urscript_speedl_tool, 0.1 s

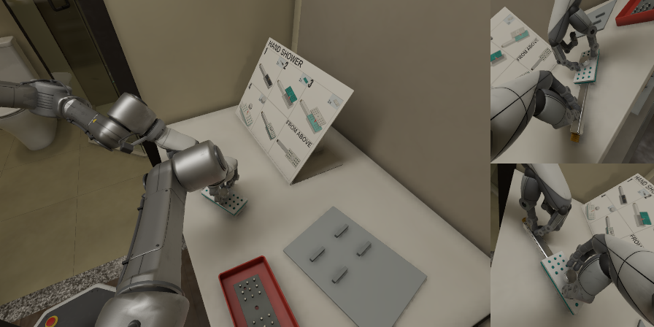R -87 519 416, 1 100 -2, 19 2 98, 39, tips 14 23 134, 26 78 135, 7 79 135, -11 44 70. L -191 533 504, 1 100 0, -100 1 4, 0, tips 18 -46 133, 25 -57 134, 7 -57 134, -11 -46 62. Base. Camera 565, -4 71 71, 100 5 0

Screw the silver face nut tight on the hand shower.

speedl(in_tool([-0.002, -0.007, 0.002, 0.01, -0.01, -1.60]), a=5) # right
rq_move(159) # right
set_thumb([0.000, 0.000, 0.000]) # right
set_index([0.000, 0.000, 0.000]) # right
set_middle([0.000, 0.000, 0.000]) # right
set_ring([0.000, 0.000, 0.000]) # right
speedl(in_tool([0.000, 0.000, 0.000, 0.00, 0.00, 0.00]), a=5) # left
rq_move(255) # left
set_thumb([0.000, 0.000, 0.000]) # left
set_index([0.000, -0.016, -0.003]) # left
set_middle([0.000, 0.000, 0.000]) # left
set_ring([0.000, 0.000, 0.000]) # left
set_base([0.000, 0.000, 0.00])
